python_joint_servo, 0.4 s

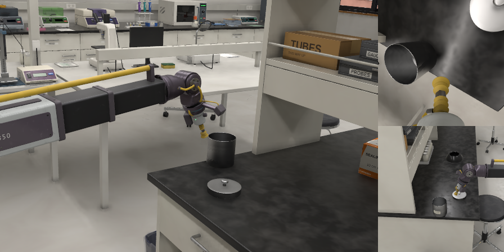R joints -53 95 122 153 -3 -71 64, 558 655 926, 28 28 -92, -14 -93 -33, 40. Torso joints 541. Camera 761 -694 1403, -18 93 -31, 98 20 5
arm.servo_j([-0.923, 1.653, 0.122, 0.153, -0.055, -1.247, 1.124])
arm.gripper.move(0.040)
torso.move(0.541)

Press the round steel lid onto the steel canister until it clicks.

arm.servo_j([-0.916, 1.647, 0.122, 0.152, -0.056, -1.232, 1.098])
